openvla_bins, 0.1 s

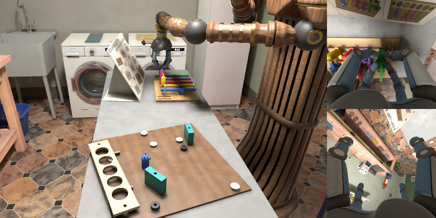R -201 -598 1125, -57 79 22, 26 42 -87, 195, tips 0 -110 179, 109 0 179, 0 109 179, -109 0 179. L -15 -271 1598, -3 88 47, -77 -32 55, 31, tips 0 25 178, 25 0 178, 0 -25 177, -25 -1 177. Base. Camera 611, 3 -89 -46

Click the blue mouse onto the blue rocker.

128 128 128 128 128 128 255 128 128 128 128 128 128 128 128 128 128 128 128 128 121 120 128 123 126 49 128 129 128 129 128 128 128 126 128 126 128 128 128 128 128
